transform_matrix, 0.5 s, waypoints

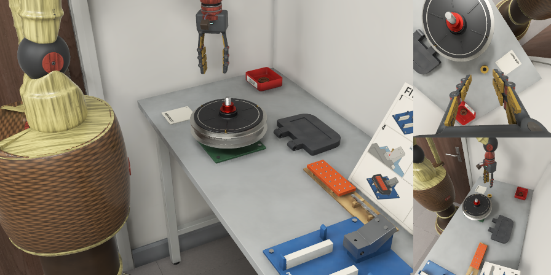R 519 211 192, 0 -2 -100, -90 43 0, 56. Base. Camera 192 -1284 874, 16 83 -53, 97 -22 -5
matrix: -0.429 -0.903 -0.004 0.519 -0.903 0.429 -0.016 0.211 0.017 -0.003 -1.000 0.192; gripper: 0.056
base: 0.000 0.000 0.000

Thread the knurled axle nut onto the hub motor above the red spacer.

matrix: 0.110 -0.994 -0.004 0.519 -0.994 -0.110 -0.001 0.233 0.000 0.004 -1.000 0.059
